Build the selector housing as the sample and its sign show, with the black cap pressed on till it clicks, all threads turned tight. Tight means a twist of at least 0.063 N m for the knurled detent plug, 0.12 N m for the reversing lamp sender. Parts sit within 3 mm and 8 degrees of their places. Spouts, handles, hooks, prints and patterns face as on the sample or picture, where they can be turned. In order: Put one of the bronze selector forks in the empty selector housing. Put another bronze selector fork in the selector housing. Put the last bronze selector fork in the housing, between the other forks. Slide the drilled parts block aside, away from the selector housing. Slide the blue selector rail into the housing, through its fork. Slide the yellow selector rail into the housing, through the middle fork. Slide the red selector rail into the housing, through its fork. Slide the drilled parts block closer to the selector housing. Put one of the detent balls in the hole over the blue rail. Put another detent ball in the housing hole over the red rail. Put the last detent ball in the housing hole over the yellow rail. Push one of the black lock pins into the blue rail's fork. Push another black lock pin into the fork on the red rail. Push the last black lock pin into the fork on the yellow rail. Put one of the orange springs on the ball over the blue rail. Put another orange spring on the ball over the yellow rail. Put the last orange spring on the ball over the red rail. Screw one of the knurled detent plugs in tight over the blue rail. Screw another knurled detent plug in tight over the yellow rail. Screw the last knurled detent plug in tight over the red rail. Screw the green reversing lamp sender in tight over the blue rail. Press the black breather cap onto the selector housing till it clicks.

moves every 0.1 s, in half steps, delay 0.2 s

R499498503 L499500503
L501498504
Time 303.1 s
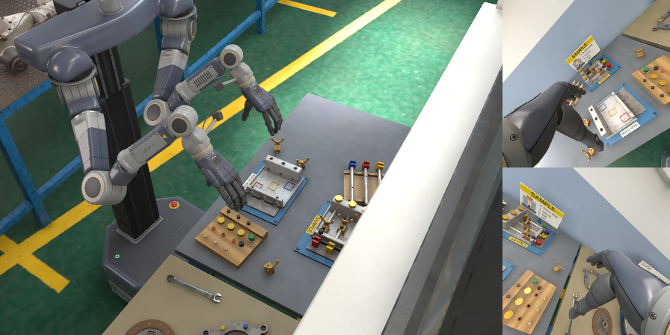C545 R483756483500600500580500440096t515488623i521606624m504606625r487607622l472604602e400751485 L506768567500600500420500561096t515512623i521394624m504394625r487393622l472396602e428762573

L504498505499498498500
L512496508499496498500
L522494513499494496500e526508501
L530492518498492494500e534510504
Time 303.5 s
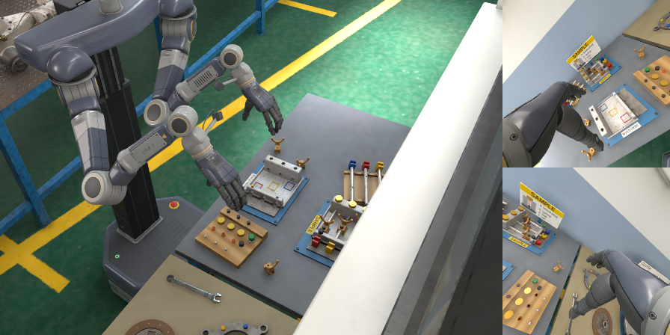C545 R483756483500600500580500440096t515488623i521606624m504606625r487607622l472604602e400751485 L507768567500600500420500560096t515512623i521394624m504394625r487393622l472396602e428762573

L537490525498488494500e541512506
L545488530498486494500e548514508
L550488537497486493500e554516512
L552488542497484493500e558518517
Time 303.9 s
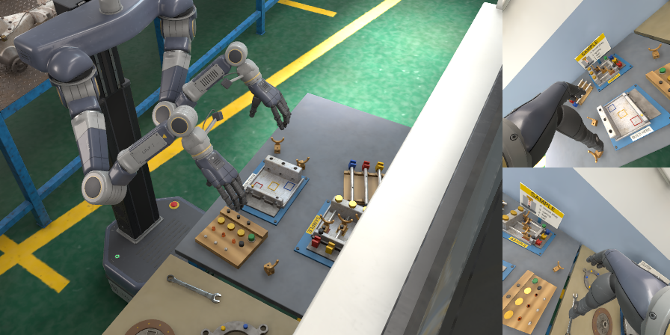C545 R483756483500600500580500440096t515488623i521606624m504606625r487607622l472604602e400751485 L515766571504600499416504554096t515512623i521394624m504394625r487393622l472396602e434764574

L555490550497482493500e560520522
L557490555499480492500e563522530
L556492562499480492500e561522537
L554494569500480494500e560522541
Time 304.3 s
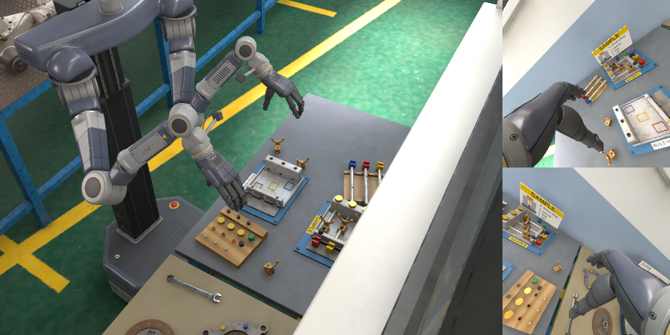C545 R483756483500600500580500440096t515488623i521606624m504606625r487607622l472604602e400751485 L529763582510599499409510541096t515512623i521394624m504394625r487393622l472396602e450769579

L552498575500480496500e558522546
L547502579500478496500e553524555
L540506583501478497500e544524560
L534510583502480499500e539522562
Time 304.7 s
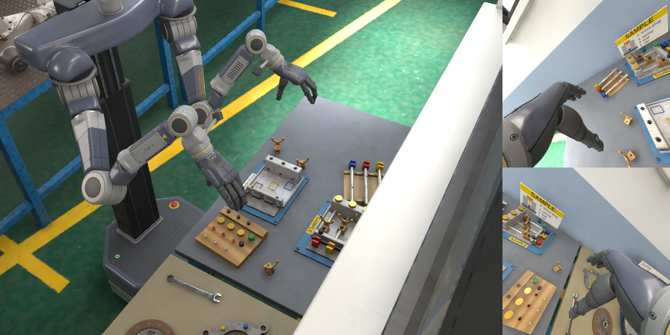C545 R483756483500600500580500440096t515488623i521606624m504606625r487607622l472604602e400751485 L539763596513599501405513528096t515512623i521394624m504394625r487393622l472396602e460772586

L528514586500480500500e530520563
L522520586501480502500e523520562
L515522584500480504500e517520562
L507524581500480504500e510518560
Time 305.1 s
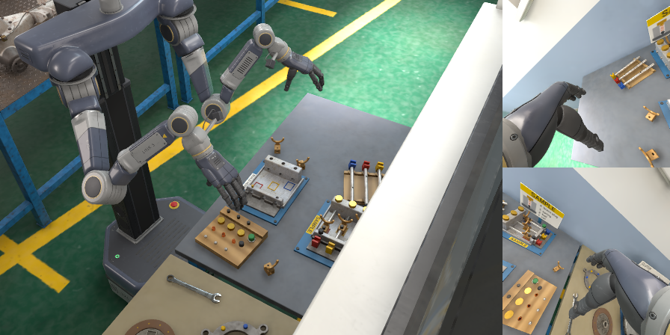C545 R483756483500600500580500440096t515488623i521606624m504606625r487607622l472604602e400751485 L547766614513599503402512513096t515512623i521394624m504394625r487393622l472396602e469777599

L501526577498480505500e502516555
L497528572498482505500e498514550
L494526564498484505500e496512546
L490526557497486508500e494510541
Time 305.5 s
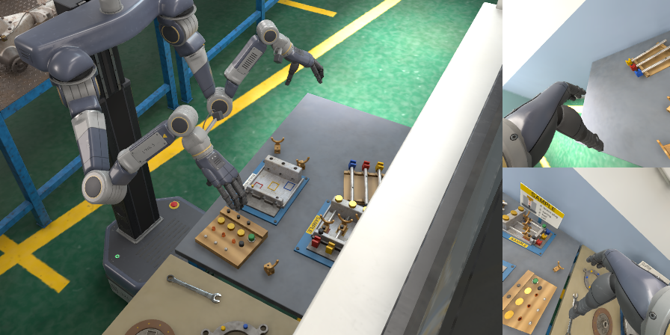C545 R483756483500600500580500440096t515488623i521606624m504606625r487607622l472604602e400751485 L548771631508600504400508498096t515512623i521394624m504394625r487393622l472396602e472780613

L487524552496486506500e492508535
L487522545498488505500e490508530
L488520537498490505500e491506522
L489516528497492503500e492504518
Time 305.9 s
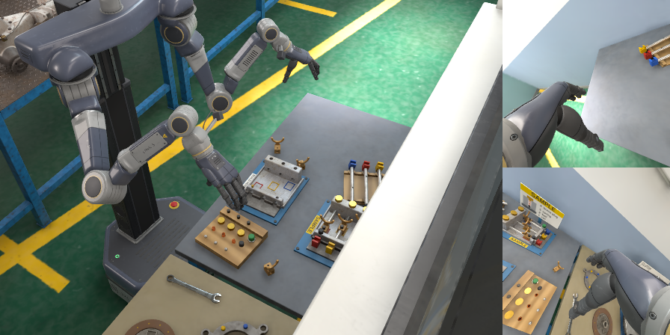C545 R483756483500600500580500440096t515488623i521606624m504606625r487607622l472604602e400751485 L546777643503600502401503487096t515512623i521394624m504394625r487393622l472396602e470783622

L491510521497494503500e494504513
L494506513
L496502506
hold
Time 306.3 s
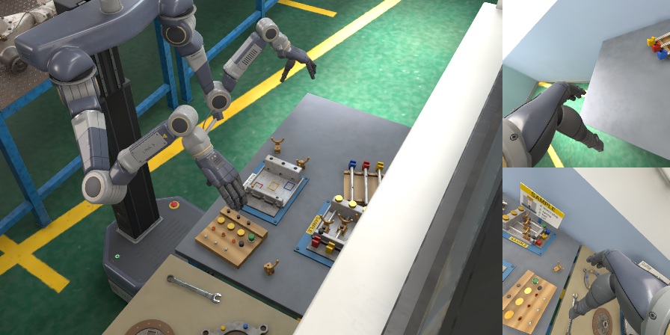C545 R483756483500600500580500440096t515488623i521606624m504606625r487607622l472604602e400751485 L544781649500600500402500482096t515512623i521394624m504394625r487393622l472396602e469784626

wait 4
L496498501
hold
hold
L498498501
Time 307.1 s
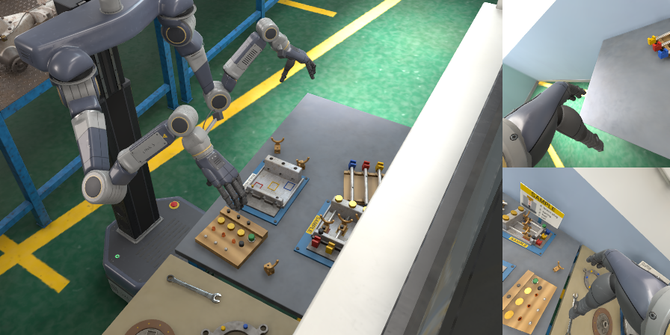C545 R483756483500600500580500440096t515488623i521606624m504606625r487607622l472604602e400751485 L544781649500600500402500482096t515512623i521394624m504394625r487393622l472396602e468784626

hold
B501500501
B506504505
B517511514
B528519525
B538526534
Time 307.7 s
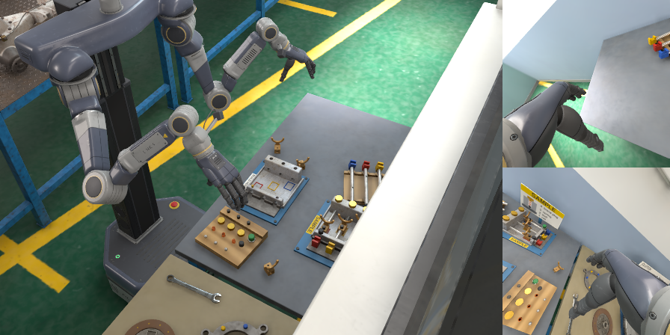C545 R484756483500600500580500440096t515488623i521606624m504606625r487607622l472604602e402751485 L544780650500600500402500481096t515512623i521394624m504394625r487393622l472396602e469784627

B545531539
B549534542
B549534543
B546532541
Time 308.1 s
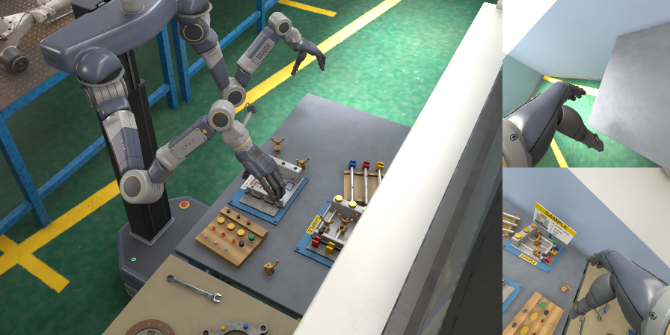C545 R514756491500600500585500448096t515488623i521606624m504606625r487607622l472604602e432751485 L558781663500600500404500472096t515512623i521394624m504394625r487393622l472396602e485784633

B540528536
B532522529
B523515521
B511507510
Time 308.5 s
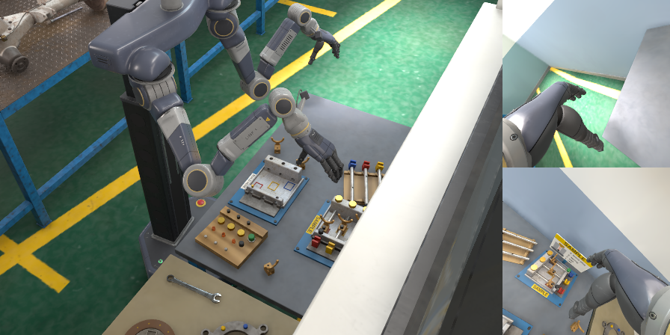C545 R555756509499600500592500460096t515488623i521606624m504606625r487607622l472604602e476751492 L575781685499600500409499459096t515512623i521394624m504394625r487393622l472396602e508784646

hold
hold
hold
hold
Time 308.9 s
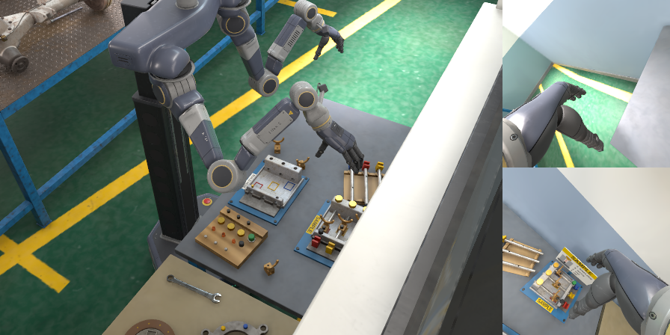C545 R562756513500600500593500462096t515488623i521606624m504606625r487607622l472604602e481751493 L577781689500600500410500457096t515512623i521394624m504394625r487393622l472396602e510784647

hold
hold
hold
hold
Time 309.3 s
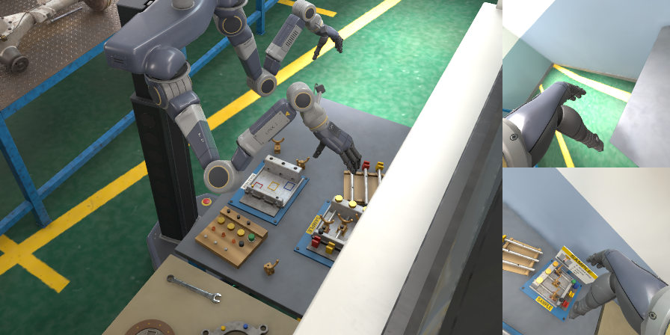C545 R562756513500600500593500462096t515488623i521606624m504606625r487607622l472604602e481751493 L578781689500600500410500457096t515512623i521394624m504394625r487393622l472396602e510784647

hold
hold
hold
Ri501500500r500487501l500497502
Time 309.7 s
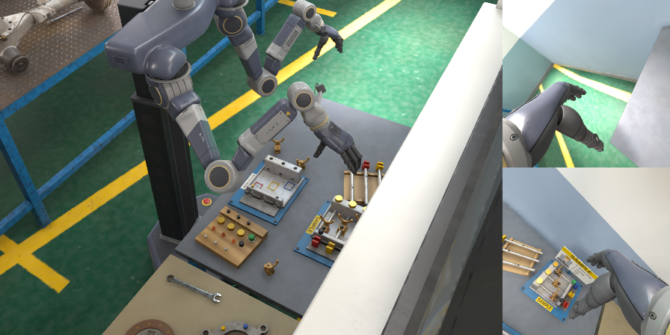C545 R561756513500600500593500462096t515488623i521606624m504606625r487607622l472604602e481751493 L577781689500600500410500457096t515512623i521394624m504394625r487393622l472396602e510784647

Ri502500500m501500500r500460494l502476507
Ri502500500m502500500r502440468l506444494
Rm502500500r503451451l507440465
Rr503477455l504464454
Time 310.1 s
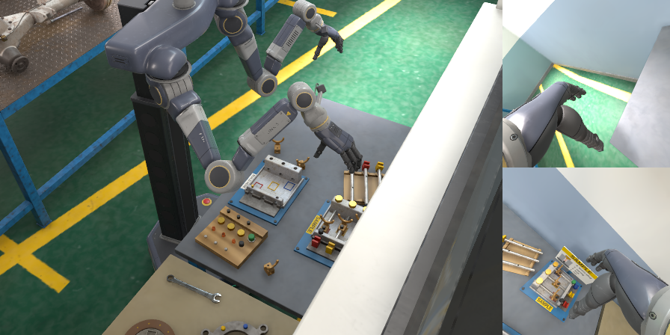C545 R562756513500600500593500462096t515488623i522605624m504606625r487588622l472596606e481751493 L577781689500600500410500457096t515512623i521394624m504394625r487393622l472396602e510784647

Rl501493468
Rr500500492l500501486
Rt500501501i500497501m500498500r500501497l501501495
R494494507t500510501i500487501m500490500
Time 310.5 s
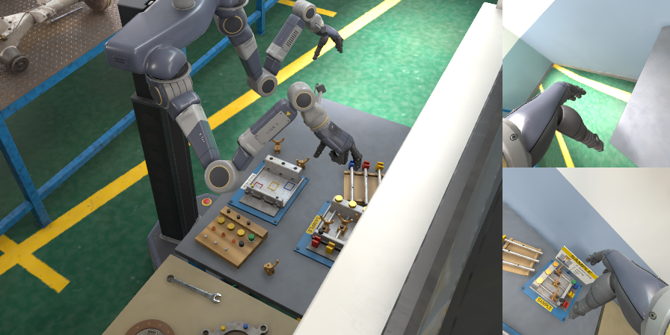C545 R562756513500600500593500462096t515488623i523606624m506606625r490540569l478538565e481751493 L577781689500600500410500457096t515512623i521394624m504394625r487393622l472396602e510784647

R491490516500498500500t500512501i500486501m500488500r500500499
R483496539500496500500t500515501i501489500m500488500
R473506564500494500500t500513500i501490500m500488500
R465518582500492500500t500513500i500489500m500488500
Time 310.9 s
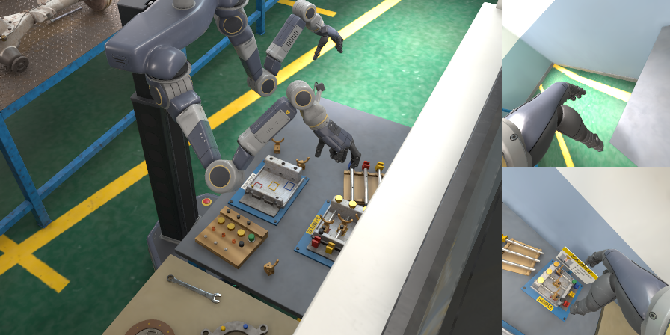C545 R561755514500600500593500463084t515496624i523593626m506597625r490540566l479539560e482751493 L577781689500600500410500457096t515512623i521394624m504394625r487393622l472396602e510784647

R461526589500490500500t500513500i500489500m500488500
R460534592500490500500t500501500i500499500m500496500
R460536592500492500500t501513499i500495499m500494499r500500498l500500498e505524526
R461536589500492500500t500502500i500496500m500495500r499500500l500500499
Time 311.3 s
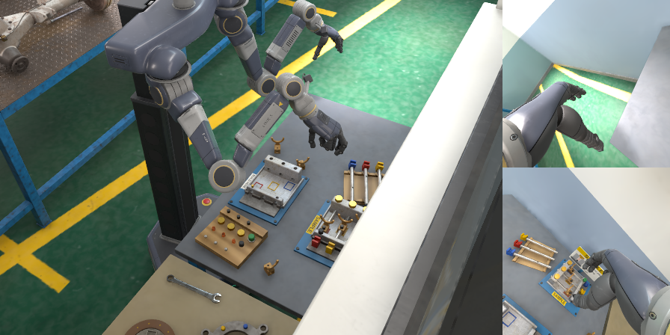C545 R554759531500600500595500468054t515513624i524580626m506582625r490540566l479539560e483755498 L577781689500600500410500457096t515512623i521394624m504394625r487393622l472396602e510784647

R461536589500490500500t500503500
R460536592501490502500t500511498i499493499m500493499r500500499
R460536592501490502500t499500500i500499500m500499500r501500500
R460536592500490500500
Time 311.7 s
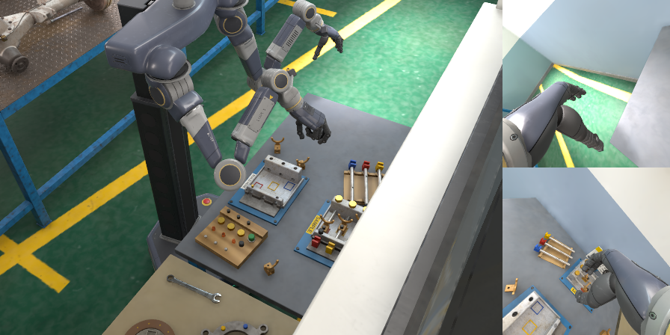C545 R546767550500600499597500475043t516518624i524576626m506576625r490540566l479539559e485761504 L577781689500600500410500457096t515512623i521394624m504394625r487393622l472396602e510784647

R459536590500490500500r500500501e516514541
R459536590502490499500t500497500e516512543
R461538589502492499500e518512547
R461540589500492500500
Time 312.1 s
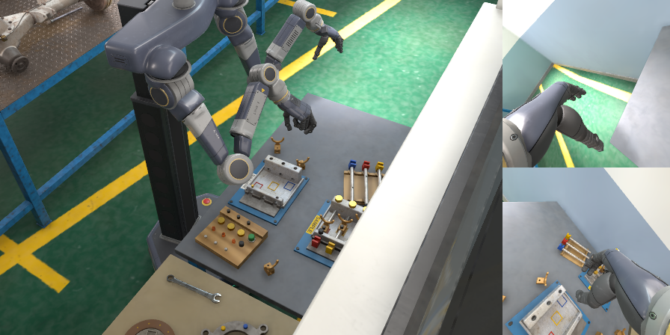C545 R538775571500600499598500482041t515519624i524575626m506575625r491540566l479539559e488765514 L577781689500600500410500457096t515512623i521394624m504394625r487393622l472396602e510784647

R461542589500490500500
R463550584503490501500
R465556577502492499500
R472564557500494500500e492516529
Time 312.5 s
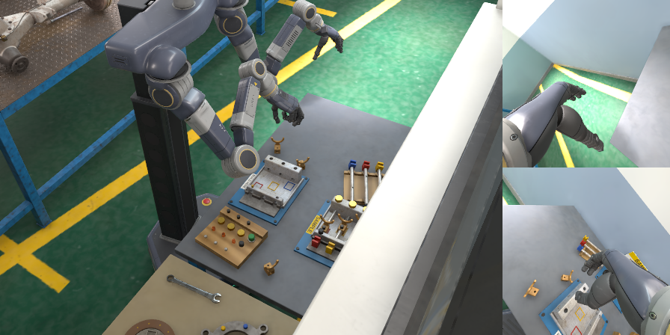C545 R530784591500600499599500489042t515518624i524575626m506575625r490540566l479539559e492768525 L577781689500600500410500457096t515512623i521394624m504394625r487393622l472396602e510784647

R481570535e483516511
R491576516e473520495
R495580504e467522487
R497566499e474516486
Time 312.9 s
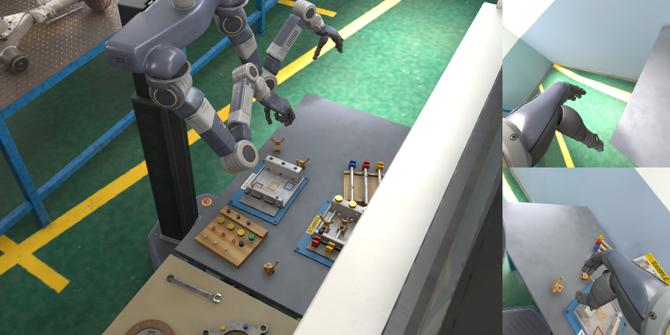C545 R524798604500600499600500493042t515518624i524575626m506575625r490540566l479539559e490771532 L577781689500600500410500457096t515512623i521394624m504394625r487393622l472396602e510784647

R497542499
R499520498
R497508499
R497502499
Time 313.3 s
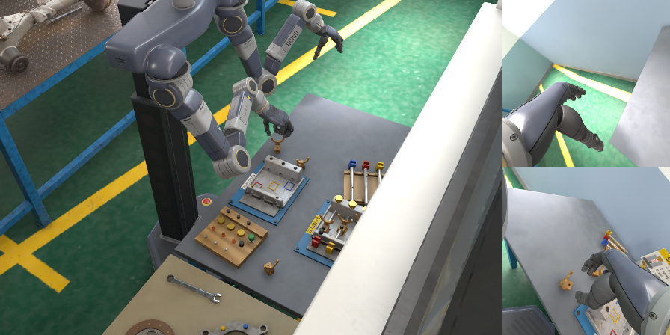C545 R524812605500600500600500493042t515518624i524575626m506575625r490540566l479539559e484775530 L577781689500600500410500457096t515512623i521394624m504394625r487393622l472396602e510784647

hold
hold
hold
hold
hold
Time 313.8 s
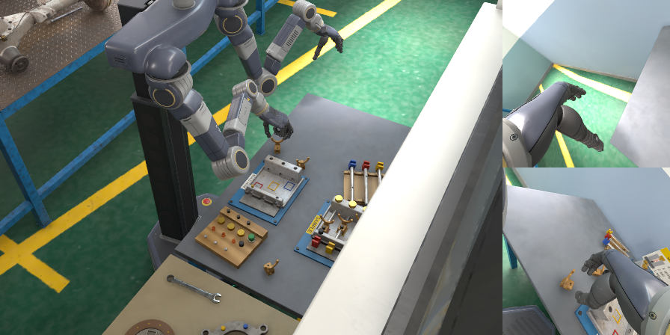C545 R524813605500600500600500493042t515518624i524575626m506575625r490540566l479539559e484775530 L577781689500600500410500457096t515512623i521394624m504394625r487393622l472396602e510784647

R497496499
hold
R497498499
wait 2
R499512498
R499528498502498499500
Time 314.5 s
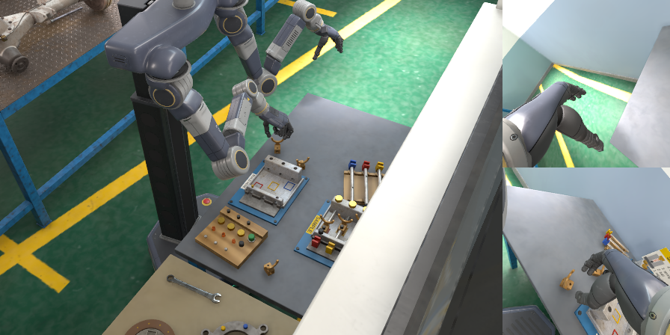C545 R524813605500600500600500493042t515518624i524575626m506575625r490540566l479539559e484775530 L577781689500600500410500457096t515512623i521394624m504394625r487393622l472396602e510784647

R499546498
R500560500e486508497
R501556502e492506501
R498546505e493506505
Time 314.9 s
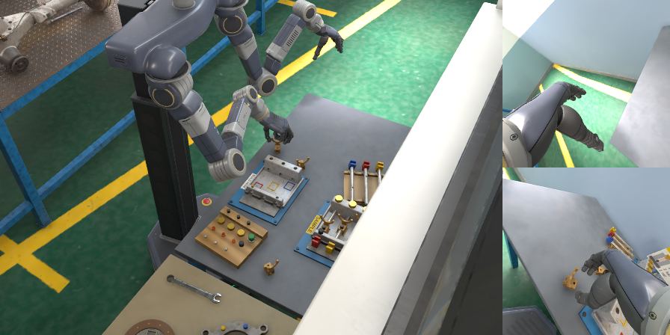C545 R524822605500600500600500494042t515518624i524575626m506575625r490540566l479539559e481777529 L577781689500600500410500457096t515512623i521394624m504394625r487393622l472396602e510784647

R497534508
R499524509
R498512505
hold
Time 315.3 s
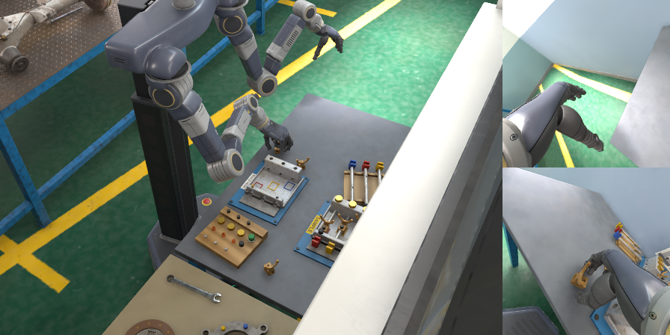C545 R524830606500600500600500494042t515518624i524575626m506575625r490540566l479539559e480778530 L577781689500600500410500457096t515512623i521394624m504394625r487393622l472396602e510784647

hold
Rt500504500i500495500m500496500
Rt500505500m500495500
Rt500505500i500494500m500495500
Rt500504500i500494500m500495500
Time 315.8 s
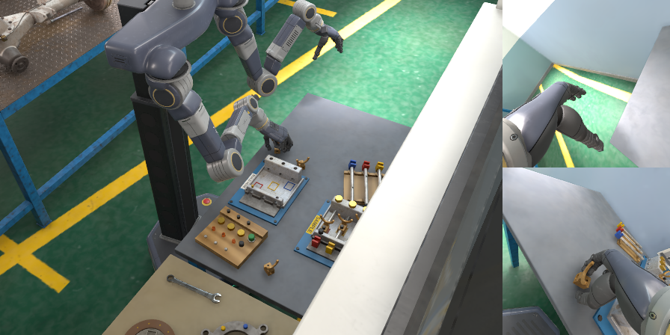C545 R524831606500600500600500494041t515519624i524574626m506574625r490540566l479539559e479778531 L577781689500600500410500457096t515512623i521394624m504394625r487393622l472396602e510784647

Rt500503500i500494500m500495500
Rt500503500i500494500m500495500
Rt500504500i500494500m500495500
Rt500504500i500494500m500495500
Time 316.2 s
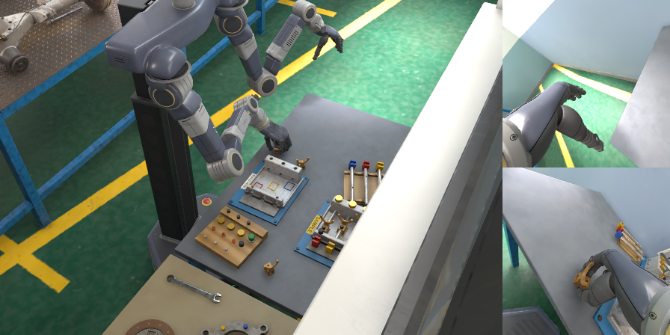C545 R524831606500600500600500494028t515524624i524566626m506567625r490540566l479539559e479778531 L577781689500600500410500457096t515512623i521394624m504394625r487393622l472396602e510784647

Rt500504500i500498500m500495500
Rt500499500m500495500
Rt501506499i499495499m500498499
Rt501515496i499491497m500495497r500500498l500500498
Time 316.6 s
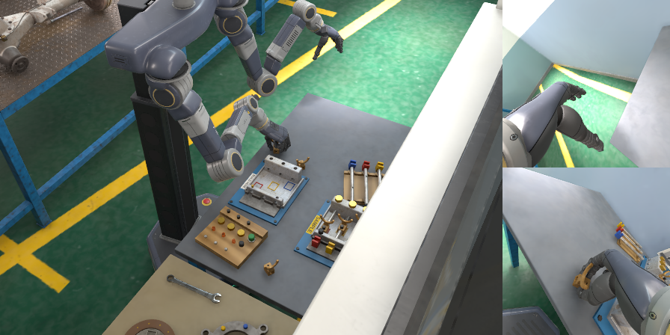C545 R524831606500600500600500494020t515526625i524561626m506562626r490540566l479539559e479778531 L577781689500600500410500457096t515512623i521394624m504394625r487393622l472396602e510784647

Rt502523493i498489496m500493496r500500497
Rt502523493i498489496m500492496r500500497l501500497
R498496501t503523493i498488496m499490496r500500497
R500484500r500500497l501501498
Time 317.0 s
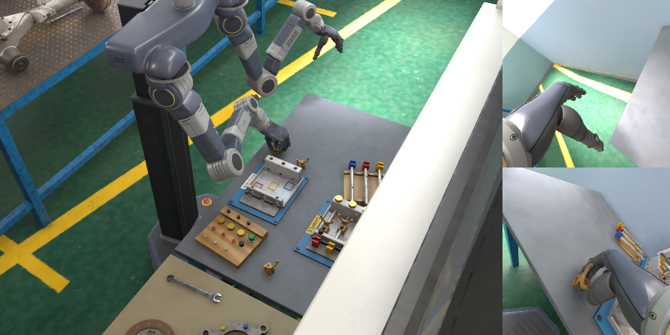C545 R524831606500600500600500494018t515527624i524559626m506561625r490540564l479539558e479778531 L577781689500600500410500457096t515512623i521394624m504394625r487393622l472396602e510784647

R500470494r500500497l500500498
R502450476500506500500r500500497l500500498
R506432455503512501500e501492474
R511430432503520503500m500491496r500501497l500501498e493492460
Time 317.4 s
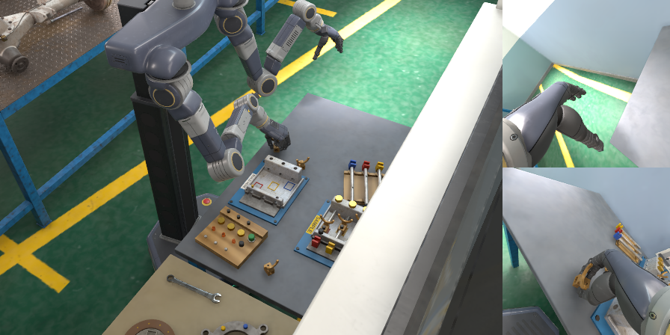C545 R525827605500600500600500493018t515527624i525559626m506560625r490540560l479540555e479778529 L577781689500600500410500457096t515512623i521394624m504394625r487393622l472396602e510784647

R512438414503524503500e480494454
R515448404503526503500e471496451
R516454400503528503500r499501499l500501499e469496452 L497498499
R515460398503528503500e468494454
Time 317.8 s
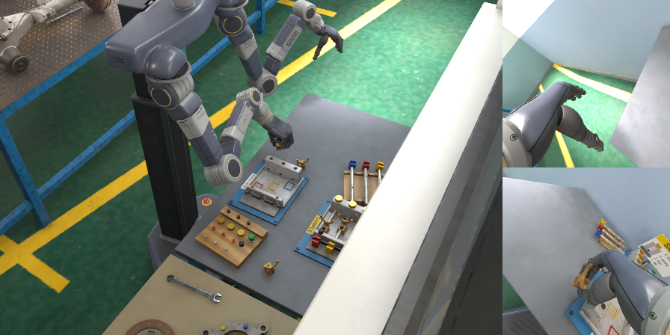C545 R527813590498600503598502478018t515527624i525559626m506560625r491540557l479540552e475776520 L578781689500600500410500457096t515512623i521394624m504394625r487393622l472396602e510784647

R515466398505528502500e465494458
R513478403505526502500r500502499l500501499e462496463
R511496415503522503500e462498472
R508520441503516501500e466500483
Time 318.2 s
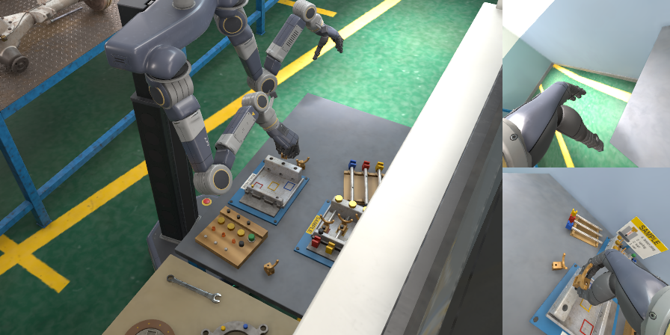C545 R531806571497600507592505460018t515527624i525559626m506560625r490541557l478541552e469775512 L578781689500600500410500457096t515512623i521394624m504394625r487393622l472396602e510784647

R503544469501510502500
R501564487
R499574496
R497560499
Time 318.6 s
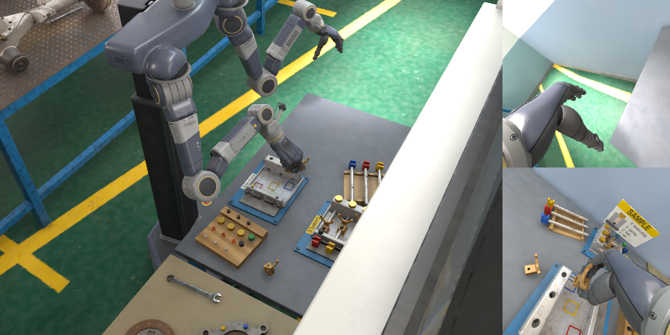C545 R533810557497599510586508449018t515527624i525559626m506560625r490543556l478542551e461776508 L577781689500600500410500457096t515512623i521394624m504394625r487393622l472396602e511784647

R497536499e491500499
R497518499e499498496
hold
R498500501
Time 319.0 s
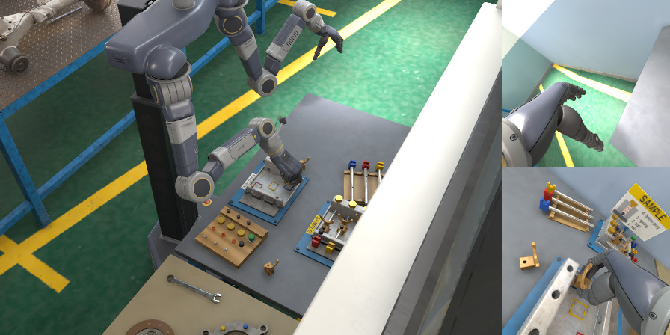C545 R533823557496599509586508449018t515527624i525559626m506560625r490543556l478542551e457777509 L577781689500600500410500457096t515512623i521394624m504394625r487393622l472396602e510784647

hold
hold
hold
R499502498502504499500t504523493
R501506497504508499500
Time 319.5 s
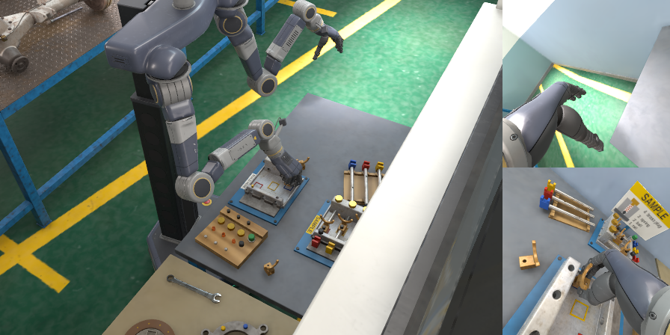C545 R533824557496600509586508449018t515527624i525559626m506560625r490543556l478542551e457777509 L577781689500600500410500457096t515512623i521394624m504394625r487393622l472396602e510784647

R501508497504508500500
R501508497504508500500
R499508498
R499506498
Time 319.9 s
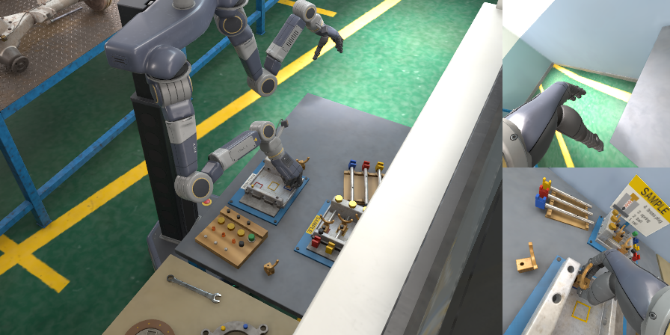C545 R533825557497599512583509445018t515528624i525559626m506560625r490543556l478542551e456778510 L577781689500600500410500457096t515512623i521394624m504394625r487393622l472396602e510784647

R499502496
hold
R499500496497500499500
R497500499495500498500
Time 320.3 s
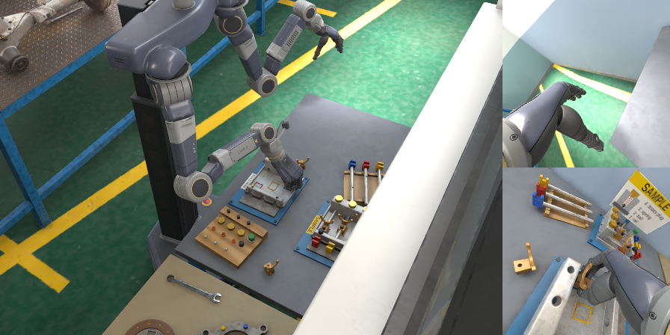C545 R534827556497599513582509444018t515528624i525559626m506560625r490543556l478542551e456779510 L577781689500600500410500457096t515512623i521394624m504394625r487393622l472396602e510784647

R496500501490500497500
R497500503488500496500
R497500503490500495500
R497500503492500497500
